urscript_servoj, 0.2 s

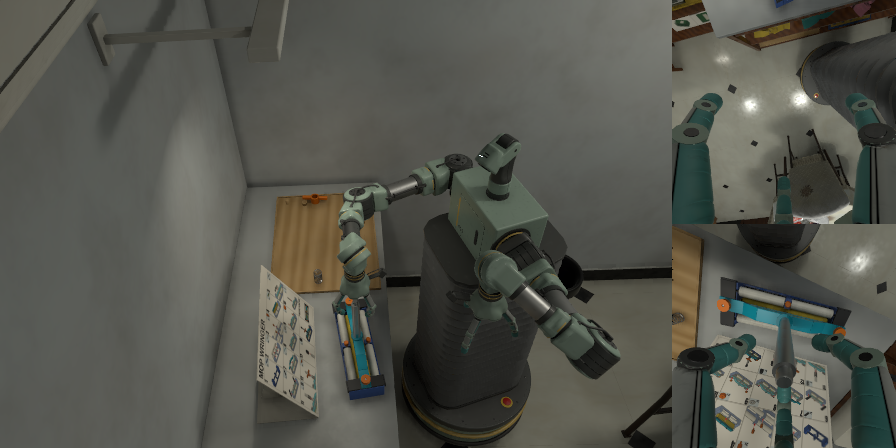R joints 91 -2 -76 73 -142 131 142, 510 81 259, 1 -1 -100, 43 90 0, 72, tips 0 -44 147, 38 22 147, -38 22 146. L joints 152 76 -108 130 -108 146 -89, 253 361 403, 0 0 -100, 0 -100 0, 142, tips 0 82 147, 71 -41 147, -71 -41 147. Torso joints 377. Base. Camera 796 1040 1624, -17 -68 -71, -95 30 -6
servoj([1.5841, -0.0383, -1.3246, 1.2719, -2.4701, 2.2787, 2.4871]) # right
rq_move(126) # right
set_thumb([0.000, -0.044, 0.147]) # right
set_index([0.038, 0.022, 0.147]) # right
set_middle([-0.038, 0.022, 0.146]) # right
servoj([2.6588, 1.3230, -1.8906, 2.2732, -1.8933, 2.5446, -1.5452]) # left
rq_move(0) # left
set_thumb([0.000, 0.082, 0.147]) # left
set_index([0.071, -0.041, 0.147]) # left
set_middle([-0.071, -0.041, 0.147]) # left
set_torso([0.377])
set_base([0.000, 0.000, 0.0000])

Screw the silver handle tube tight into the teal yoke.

servoj([1.6040, -0.0339, -1.3583, 1.2719, -2.4102, 2.2330, 2.2730]) # right
set_index([0.038, 0.023, 0.146]) # right
set_middle([-0.039, 0.021, 0.146]) # right
servoj([2.6591, 1.3228, -1.8908, 2.2728, -1.8934, 2.5455, -1.5455]) # left
set_base([0.000, 0.000, 0.0003])
